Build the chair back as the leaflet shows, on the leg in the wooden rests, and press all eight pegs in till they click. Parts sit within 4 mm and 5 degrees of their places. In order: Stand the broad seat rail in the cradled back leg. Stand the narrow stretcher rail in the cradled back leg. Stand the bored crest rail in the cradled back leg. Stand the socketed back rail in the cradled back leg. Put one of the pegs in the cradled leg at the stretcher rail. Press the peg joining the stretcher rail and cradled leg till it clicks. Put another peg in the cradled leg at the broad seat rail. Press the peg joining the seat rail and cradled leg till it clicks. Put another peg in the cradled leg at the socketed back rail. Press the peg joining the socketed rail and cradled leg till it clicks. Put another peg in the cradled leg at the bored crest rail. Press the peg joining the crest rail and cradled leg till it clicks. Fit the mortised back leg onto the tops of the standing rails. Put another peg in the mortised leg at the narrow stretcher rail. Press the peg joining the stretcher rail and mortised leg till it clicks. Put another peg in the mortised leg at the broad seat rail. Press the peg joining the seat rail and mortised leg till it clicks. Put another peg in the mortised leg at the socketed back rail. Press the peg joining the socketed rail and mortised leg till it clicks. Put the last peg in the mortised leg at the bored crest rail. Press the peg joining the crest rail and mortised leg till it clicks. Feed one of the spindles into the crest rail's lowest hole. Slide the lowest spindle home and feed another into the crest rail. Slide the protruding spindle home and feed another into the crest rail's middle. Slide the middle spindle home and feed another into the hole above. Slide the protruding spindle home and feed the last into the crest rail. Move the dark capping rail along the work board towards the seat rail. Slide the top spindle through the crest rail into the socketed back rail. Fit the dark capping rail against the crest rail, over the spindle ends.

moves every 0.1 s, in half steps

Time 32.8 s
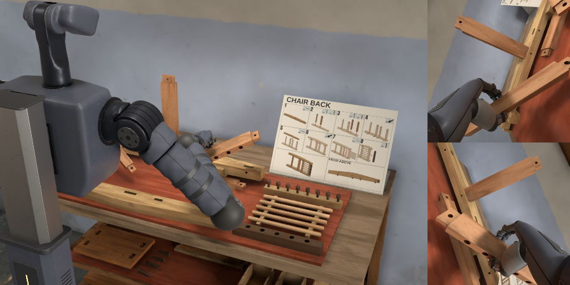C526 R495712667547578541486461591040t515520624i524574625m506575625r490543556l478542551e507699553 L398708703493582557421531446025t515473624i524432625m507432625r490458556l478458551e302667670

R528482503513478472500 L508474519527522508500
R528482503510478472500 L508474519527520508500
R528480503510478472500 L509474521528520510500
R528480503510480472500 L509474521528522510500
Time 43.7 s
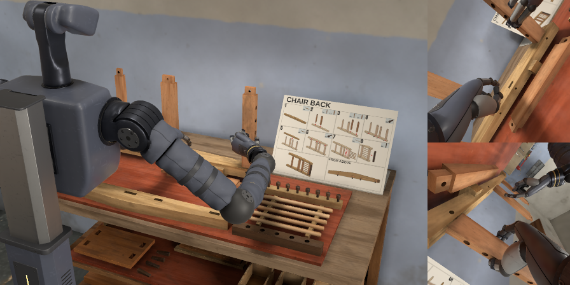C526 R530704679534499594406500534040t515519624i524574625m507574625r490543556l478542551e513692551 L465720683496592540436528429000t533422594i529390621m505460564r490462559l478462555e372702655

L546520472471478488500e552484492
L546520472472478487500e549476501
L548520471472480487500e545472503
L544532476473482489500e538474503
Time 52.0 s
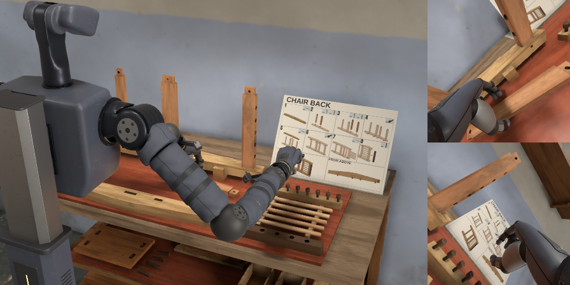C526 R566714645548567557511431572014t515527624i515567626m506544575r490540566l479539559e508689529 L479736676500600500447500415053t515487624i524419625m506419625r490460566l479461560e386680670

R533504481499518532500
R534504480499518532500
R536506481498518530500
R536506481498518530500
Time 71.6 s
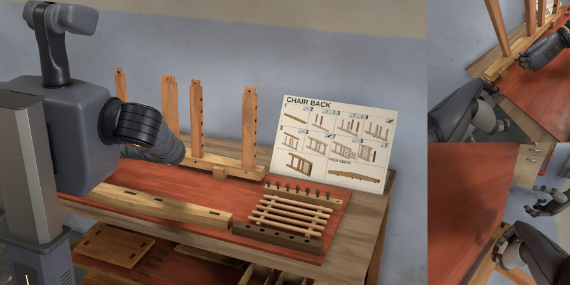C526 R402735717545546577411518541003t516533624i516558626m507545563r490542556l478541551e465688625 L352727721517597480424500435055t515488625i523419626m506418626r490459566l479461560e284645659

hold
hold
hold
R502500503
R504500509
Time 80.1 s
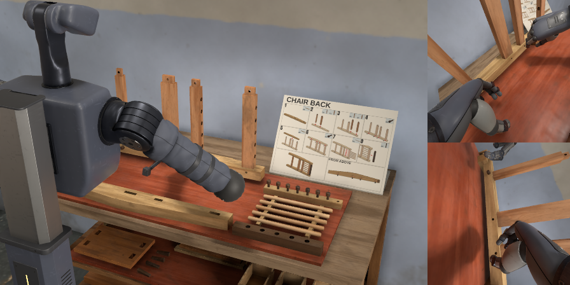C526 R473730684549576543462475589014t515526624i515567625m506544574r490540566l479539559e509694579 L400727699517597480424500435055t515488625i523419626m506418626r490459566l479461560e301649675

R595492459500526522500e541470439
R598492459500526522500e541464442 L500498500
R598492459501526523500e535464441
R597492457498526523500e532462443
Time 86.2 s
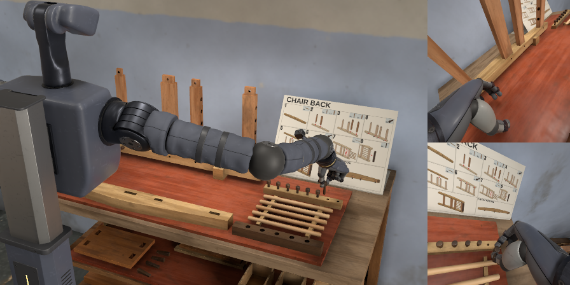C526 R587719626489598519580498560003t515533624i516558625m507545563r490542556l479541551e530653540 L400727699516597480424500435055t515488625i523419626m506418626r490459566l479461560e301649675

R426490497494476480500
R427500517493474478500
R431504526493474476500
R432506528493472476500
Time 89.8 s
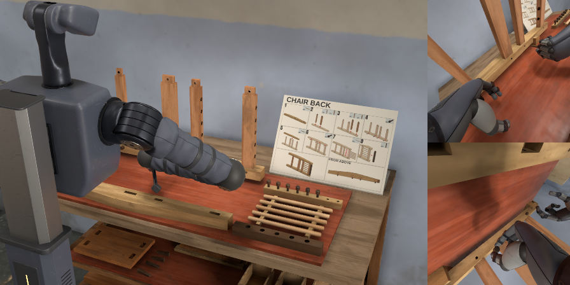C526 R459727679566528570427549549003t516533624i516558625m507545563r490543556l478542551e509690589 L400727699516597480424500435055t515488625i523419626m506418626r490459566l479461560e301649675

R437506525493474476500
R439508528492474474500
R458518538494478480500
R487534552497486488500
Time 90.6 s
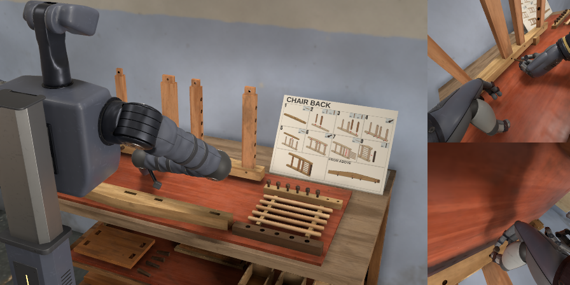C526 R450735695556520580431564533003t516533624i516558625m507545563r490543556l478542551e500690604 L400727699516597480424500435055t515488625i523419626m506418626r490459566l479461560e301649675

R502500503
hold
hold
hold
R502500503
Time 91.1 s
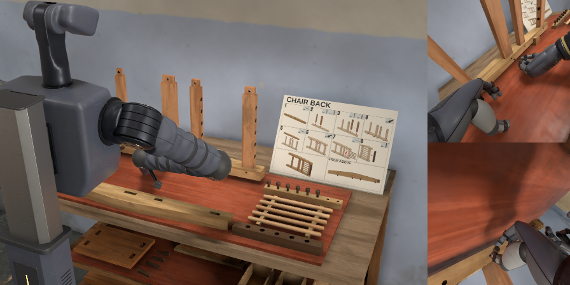C526 R450735695556520580430564533003t516533624i516558625m507545563r490543556l478542551e500690604 L400727699517597480424500435055t515488625i523419626m506418626r490459566l479461560e301649675

R504500509
R503498512
R502498511
R503500508
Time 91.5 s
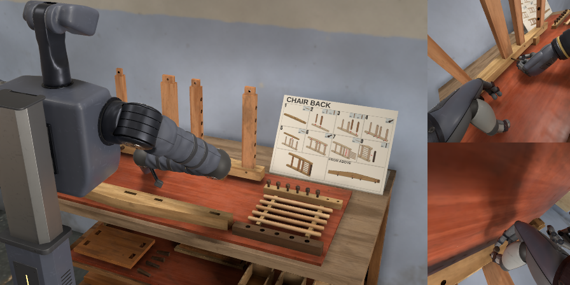C526 R451735697556520580430564533003t516533624i516558625m507545563r490543556l478542551e500689605 L400727699517597480424500435055t515488625i523419626m506418626r490459566l479461560e301649675

R503500508
R506498508
R504498507t502510497
R502500503e502492506
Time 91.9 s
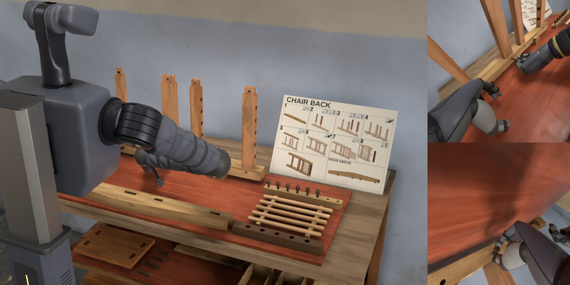C526 R452735699556520580430564533003t516533624i516558625m507545563r490543556l478542551e500689605 L400727699517597480424500435055t515488625i523419626m506418626r490459566l479461560e301649675

hold
R500500500
hold
hold
R502500503t502514496i502486495
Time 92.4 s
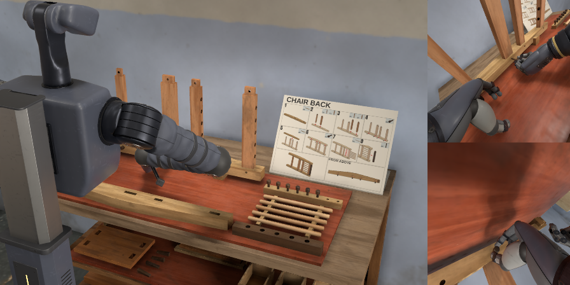C526 R452735699556520580430564533003t516533624i516558625m507545563r490543556l478542551e500688606 L400727699517597480424500435055t515488625i523419626m506418626r490459566l479461560e301649675

R506500508i502485495
R506500513
R506500513t502514495
R506500513
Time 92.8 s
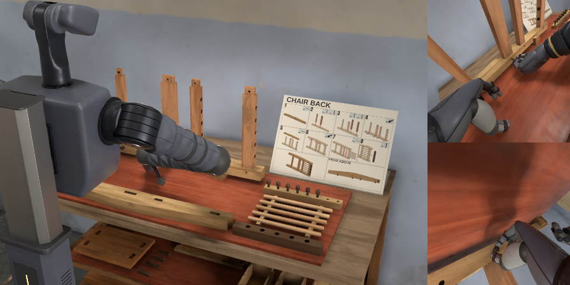C526 R452736701556520580430564532003t517534624i516558626m507545563r490543556l478542551e499687607 L400727699517597480424500435055t515488625i523419626m506418626r490459566l479461560e301649675

R509500513
R511498512
hold
hold
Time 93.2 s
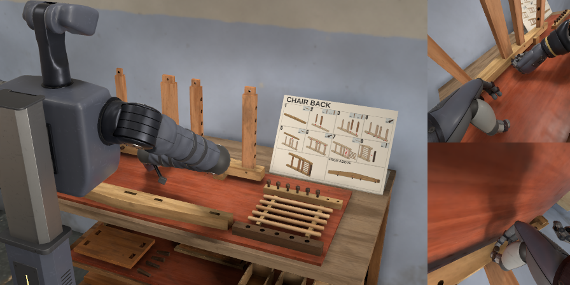C526 R453736703556520581430564532003t518534624i516558626m507545563r490543556l478542551e499687607 L400727699517597480424500435055t515488625i523419626m506418626r490459566l479461560e301649675

Rt500514496
R504500502
Rt499512497i502486495
R501500502t499509497i501490496
Rt500503499i500497499
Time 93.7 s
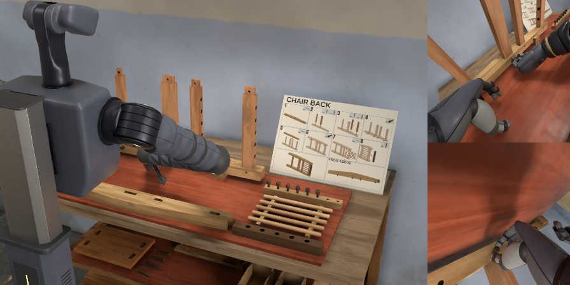C526 R453736703556520580430564532003t517533624i516558625m507545563r490543556l478542551e499687607 L400727699517597480424500435055t515488625i523419626m506418626r490459566l479461560e301649675

Rt501500500i500501500
Rt501498500i500502500
Rt500497500i500503500
Rt500496500i500504500
hold
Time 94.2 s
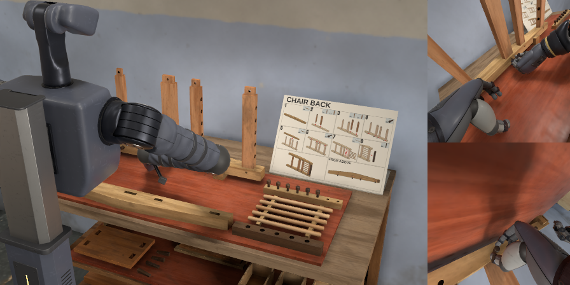C526 R453736703556520580430564533008t517530624i516561626m507545563r490543556l478542551e499687607 L400727699517597480424500435055t515488625i523419626m506418626r490459566l479461560e301649675

Rt499500500i499504500m500498503r500500503l500499501
R501500497t499500500m500497505r500499504l501498505
R496500486t498500500m500500506r500498507l500499504
R489502476t498504500i500495500m499501509r500498508l501499507
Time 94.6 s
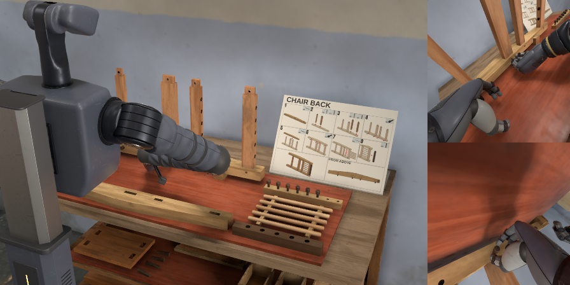C526 R453736702556520580430564533010t516529624i515565626m507542567r490541560l478540555e499687607 L400727699517597480424500435055t515488625i523419626m506418626r490459566l479461560e301649675

R488502474t499505500
R491500479i501494500
R497500488t500504500i501494500
Rt500504500i501494500
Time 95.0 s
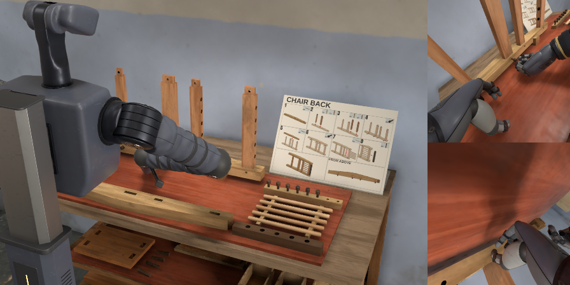C526 R451736697556520580430564533003t515534624i516559626m506544574r490540566l479539559e500689605 L400727699517597480424500435055t515488625i523419626m506418626r490459566l479461560e301649675

Ri501494500
Rt500504500i501494499
Rt500504500
R501500504t500504500
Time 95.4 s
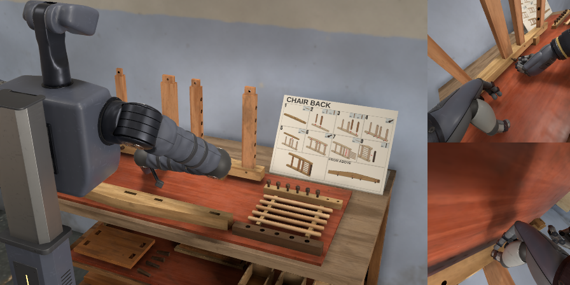C526 R451736697556520580430564533000t515538624i517552625m506544574r490540566l479539559e500689605 L400727699517597480424500435055t515488625i523419626m506418626r490459566l479461560e301649675

R503500508t500504500
R504498509t500502499i500498499
R504498509t501507498i501493498m500500498r500500498l500500499
R506500508t500504499i500495499m501500497r500500497l500500497
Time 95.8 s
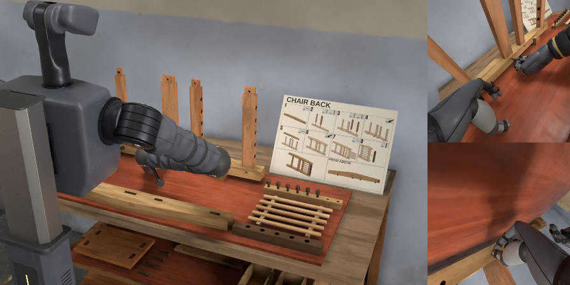C526 R452736699556520580430564533000t515540624i517552625m506544574r490540566l479539559e499688606 L400727699517597480424500435055t515488625i523419626m506418626r490459566l479461560e301649675

R507500510t500506498i501494498
R509498513t501510496i502490496m500500497r500500497
R508498516t501512496i502488496m500500497r500500497l501501498
R511500517m500500497l501501498
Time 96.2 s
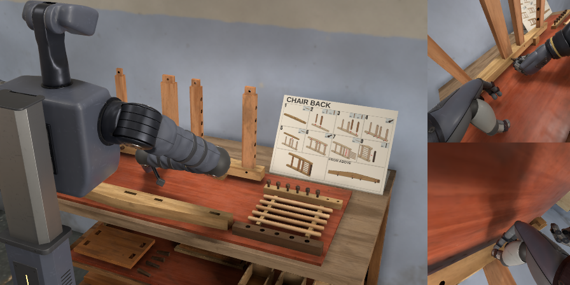C526 R452736700556520580430564532000t516541624i517551625m506544570r490540562l479540556e499688606 L400727699517597480424500435055t515488625i523419626m506418626r490459566l479461560e301649675

R512500518m500500497r500500497l501501498
R514500522m500500497l500500498
R514500524m500500497r500501497l500500498
R512500521m500500497l500500498
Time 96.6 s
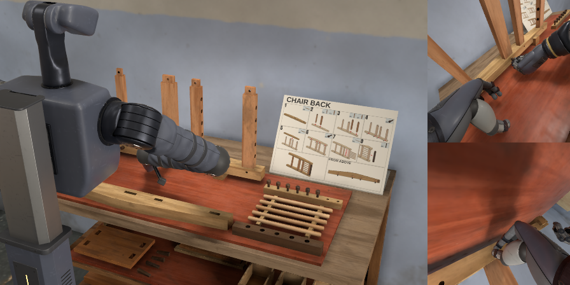C526 R453736702556520580430564532000t516540624i517550625m506544566r490540559l479540553e499688607 L400727699517597480424500435055t515488625i523419626m506418626r490459566l479461560e301649675

R512498518m500500497r500501498l500501498
Rr500501498
R508500512m500501498
Rr500501499l500501499
Rr500501499
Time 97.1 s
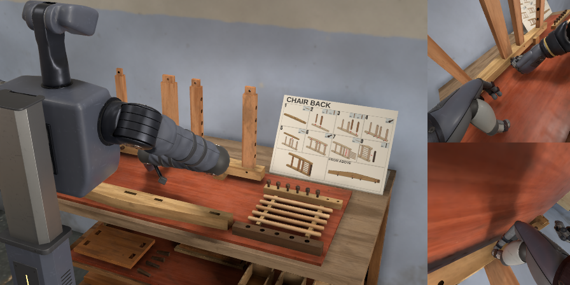C526 R453736703556520580430564533000t516540624i517550625m506545563r490542557l478542551e499687607 L400727699517597480424500435055t515488625i523419626m506418626r490459566l479461560e301649675

R506500508
R497500492r500501499
R493500471
R503498450503508505500t501506497i501496498m500499503r500500502l500499501
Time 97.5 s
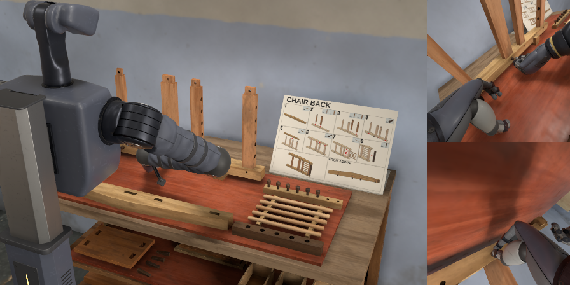C526 R453736699556520580430564533000t515540624i517550625m506545563r490543556l478542551e499688606 L400727699517597480424500435055t515488625i523419626m506418626r490459566l479461560e301649675

R522494442506518508500t500495499i499508500m500498507r500498507l501498505
R544492451508524512500t500487500i499516500m500499507r500498506e524510457
R564492462508528516500t499486500i498516500m500500506r500498507
R571494470509532518500t500490501m500500502r500499505l500500502
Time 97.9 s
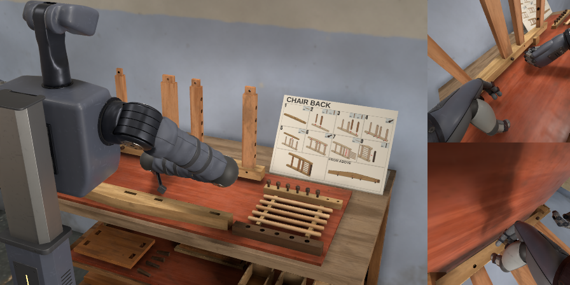C526 R464734689569522569432554550011t515529624i516565625m506544571r490540563l479540556e505691596 L400727699517597480424500435055t515488625i523419626m506418626r490459566l479461560e301649675

R571492470508532516500m500500502r500499503l500500502
R572490467510532515500m500500502r500500502
R573490469510532515500l500500502
R573492469510532515500m500500502e522494461
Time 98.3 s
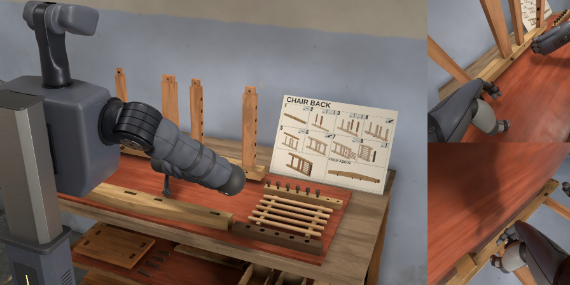C526 R480732681580527553441541569014t515526625i515568625m507544573r490540566l478540558e509692585 L400727699517597480424500435055t515488625i523419626m506418626r490459566l479461560e301649675

R574492470508530516500m500500502
R572490471509530518500l500499501
R571490470511532517500
R573490469510532515500
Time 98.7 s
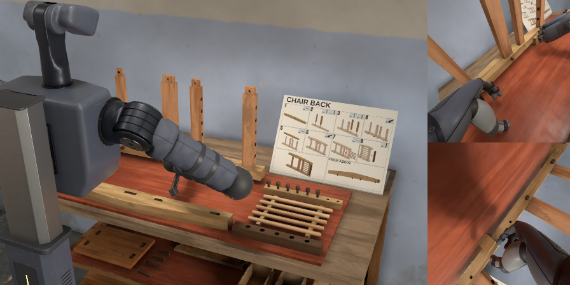C526 R497731673587535535454529584014t515526625i515568625m507543574r490540566l478539559e514690577 L400727699517597480424500435055t515488625i523419626m506418626r490459566l479461560e301649675

R573490469508532516500
R575490469508532516500l501500500
R575492469508530516500e519480471
R574490470508530516500e520476472
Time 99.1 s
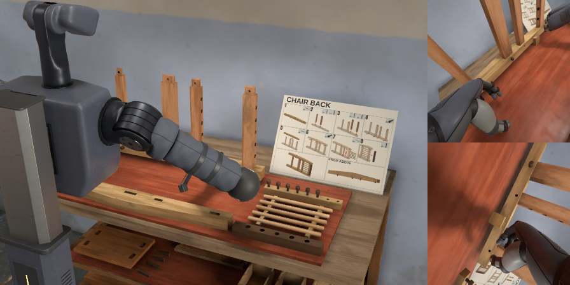C526 R513729666588545517472518594014t515526625i515568625m507543574r490540566l479539559e518686569 L400727699517597480424500435055t515488625i523419626m506418626r490459566l479461560e301649675

R574488470508532516500
R575490469510532515500
R575490469510530515500
R575490469508530516500
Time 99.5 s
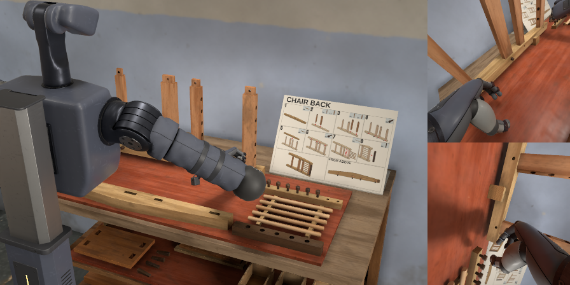C526 R530727658584555500494509599014t515526625i515568625m507543574r490540566l479539559e521682563 L400727699517597480424500435055t515488625i523419626m506418626r490459566l479461560e301649675

R575490469508532516500
R575490469509532518500
R577490468509532518500e516472480
R577488468508530516500
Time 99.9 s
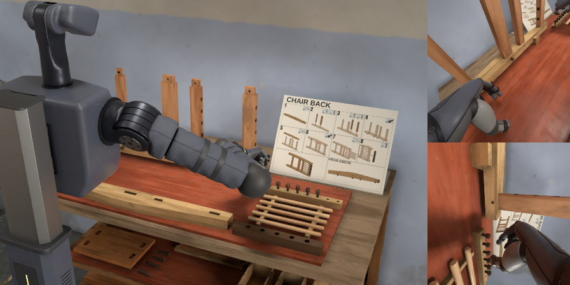C526 R547726650574566485518503598014t515526625i515568625m507543574r490540566l479539559e524677557 L400727699517597480424500435055t515488625i523419626m506418626r490459566l479461560e301650675

R577488468510530515500
R577490468510532515500
R577490468508532516500
R575488469508530516500
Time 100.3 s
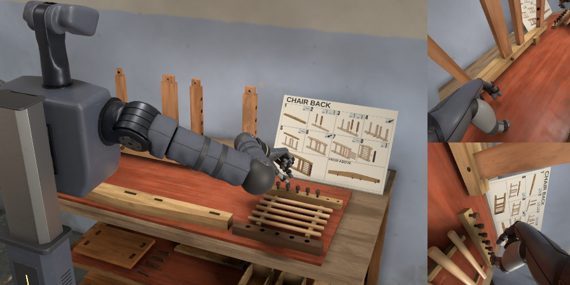C526 R563724643560576474540499592014t515526625i515568625m507543574r490540566l479539559e526672554 L400727699517597480424500435055t515488625i523419626m506418626r490459566l479461560e301650675

R577488468508530516500
R579492467509530518500
R578496472510530515500
R568516493508524512500
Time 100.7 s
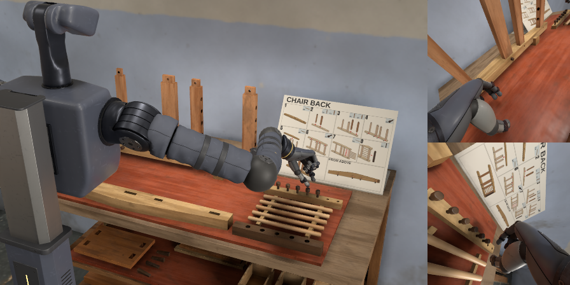C526 R580723636544584468560499580014t515526625i515568625m507543574r490540566l479539559e527669554 L400727699517597480424500435055t515488625i523419626m506418626r490459566l479461560e301650675

R553538515506516508500
R532540522
R514528522e494512530
R503516512
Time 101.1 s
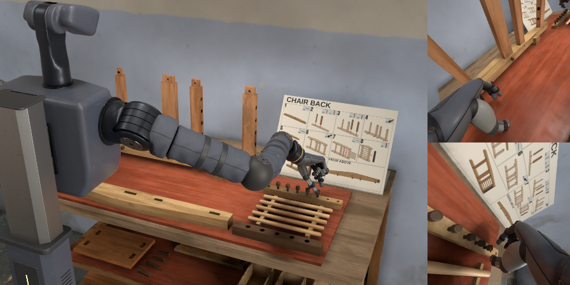C526 R586730640539586467564500577014t515526625i515568625m507543574r490540566l479539559e526674562 L400727699516597480424500435055t515488625i523419626m506418626r490459566l479461560e301649675

hold
R500502500
hold
hold
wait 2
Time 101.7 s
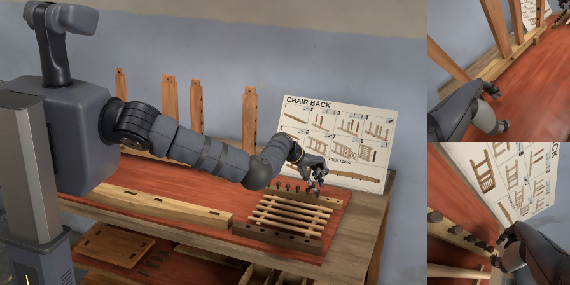C526 R586731641540586467564500577014t515526625i515568625m507543574r490540566l479539559e526674563 L400727699516597480424500435055t515488625i523419626m506418626r490459566l479461560e301649675

R500510500
R500518500
R498520501
R500516500
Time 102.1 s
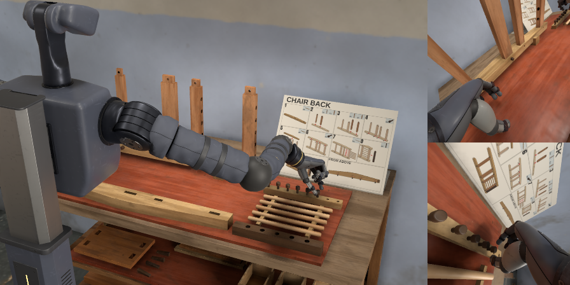C526 R586734641540586467564500577014t515526625i515568625m507543574r490540566l479539559e525675563 L400727699516597480424500435055t515488625i523419626m506418626r490459566l479461560e301649675

R500510500
hold
hold
Rt500505500i500496500
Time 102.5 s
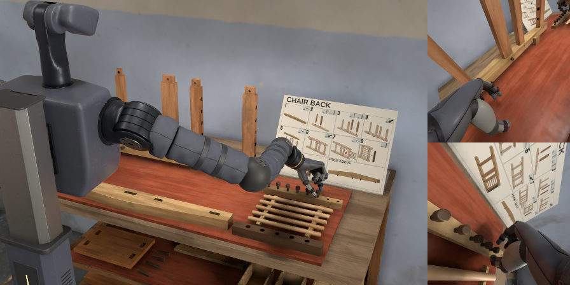C526 R586735641540586467564500577014t515527625i515568625m507543574r490540566l479539559e525676564 L400727699517597480424500435055t515488625i523419626m506418626r490459566l479461560e301649675

Rt500506500i500495500
hold
Rt500505500i501495500
Rt500505500i501495500
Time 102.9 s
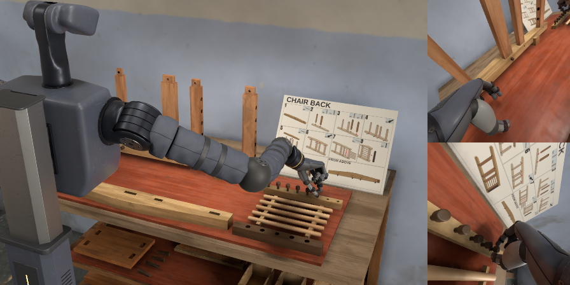C526 R586735641540586467564500577005t515533625i516562625m507544574r490540566l479539559e525676563 L400727699517597480424500435055t515488625i523419626m506418626r490459566l479461560e301649675

Rt500505500i501495500
Rt500501500i500499500
Rt500505498i500495498m500500499r500500499
Rt501510497i501491497m500500497r500500497l500500498
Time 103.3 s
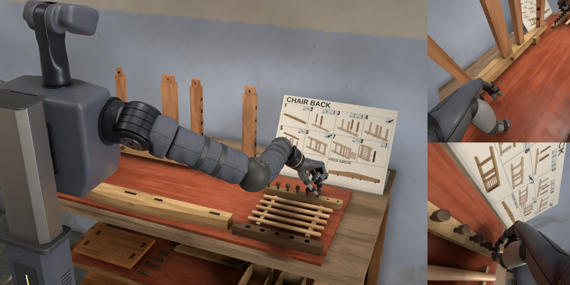C526 R586735641540586467564500577003t515534625i515560625m507544574r490540566l479539559e525676563 L400727699517597480424500435055t515488625i523419626m506418626r490459566l479461560e301649675

Rt501512496i502489496
Rm500500497r500500497l501500497
Rt501512496i502489496m500500497r500500497
Rm500500497r500500497l501501498
Rm500500497r500500497l500500498
hold
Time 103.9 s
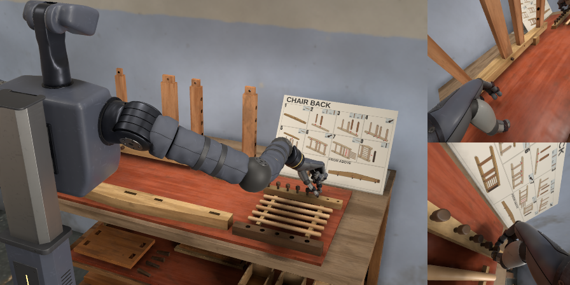C526 R586735641540586467564500577002t515535624i516560625m507544569r491540561l479540555e525676563 L400727699516597480424500435055t515488625i523419626m506418626r490459566l479461560e301649675

R498496501m500500497r500500497l500500498
R498480501
R499460498
R497448492m500500497r499501498l500501498
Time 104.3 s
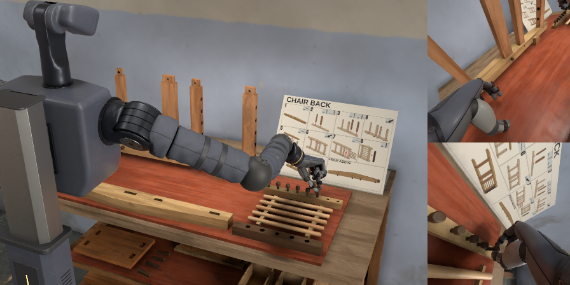C526 R586731641540586467564500577002t515536624i516560625m507544566r491540558l479540553e526674562 L400727699516597480424500435055t515488625i523419626m506418626r490459566l479461560e301649675

R493448483
R481452460
R466460438502502503500m500501499r500502499l500501499
R451470448513506508500
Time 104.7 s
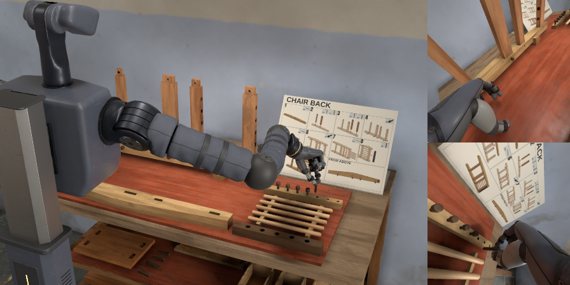C526 R581720633540586468564499577002t515536624i516560625m507544563r490541557l478541551e528667551 L400727699516597480424500435055t515488625i523419626m506418626r490459566l479461560e301649675

R440482475522510512500
R440492499529512514500
R442502514533512517500
R446506519533512517500e499490484
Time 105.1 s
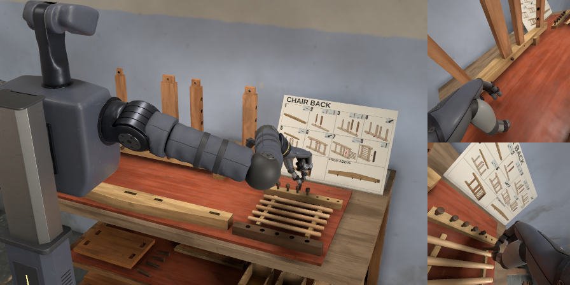C526 R568718632529594484570490571002t515536624i516560625m507545563r490542556l478542551e528661542 L400727699517597480424500435055t515488625i523419626m506418626r490459566l479461560e301649675

R446504519532512515500e499492488
R446504519532512515500
R446506519531512518500
R446506519532512515500
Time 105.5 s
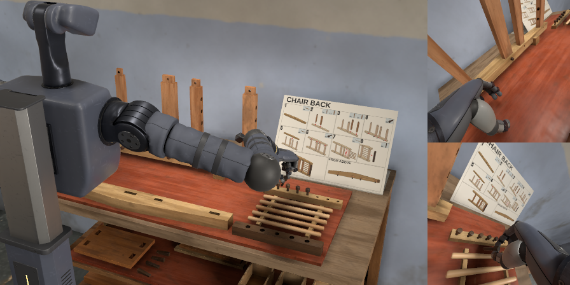C526 R556720637517598506578483560002t515536624i516560625m507545563r490542556l478542551e528661539 L400727699516597480424500435055t515488625i523419626m506418626r490459566l479461560e301649675

R446506519532512515500
R446506519533512517500
R446506519532512515500
R444506520532512515500
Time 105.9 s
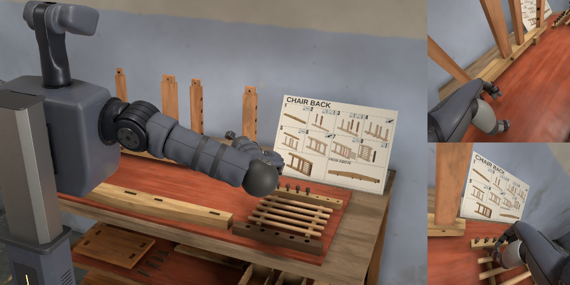C526 R543721642508595529585478548002t515536624i516560625m507545563r490542556l478542551e526664537 L400727699517597480424500435055t515488625i523419626m506418626r490459566l479461560e301649675

R444506520532512515500
R444508520532512515500
R444508518532512515500
R446508519532512515500e473550496
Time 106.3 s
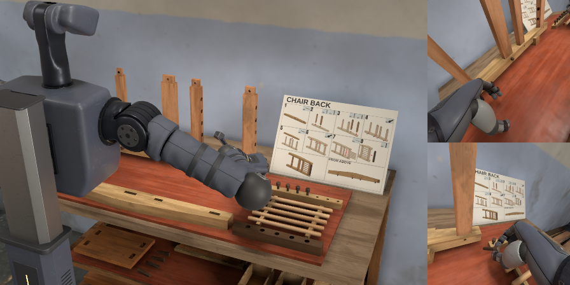C526 R531722648501586551591479534002t515536624i516560625m507545563r490542556l478542551e522673536 L400727699516597480424500435055t515488625i523419626m506418626r490459566l479461560e301649675

R444508520532512515500e467558498
R442508522532512515500e457566497
R442510522533512517500e448570498
R442510522533514517500e442572503
